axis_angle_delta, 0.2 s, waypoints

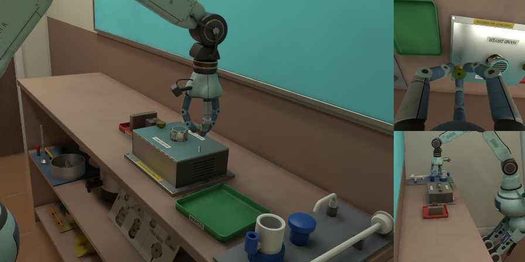R 497 -114 155, 0 0 -100, 40 92 0, 20, tips 0 -18 146, 15 9 146, -16 9 146. Base. Camera -60 -831 502, 56 74 -36, 81 -58 6

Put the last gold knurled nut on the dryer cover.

position: 0.0 0.1 -2.5; rotation: 0.22 0.31 -0.92 0.1; gripper: 0.7; thumb: 0.0 1.5 -0.7; index: -1.8 -1.0 -1.1; middle: 1.9 -1.1 -1.1
base: 0.0 0.0 0.0
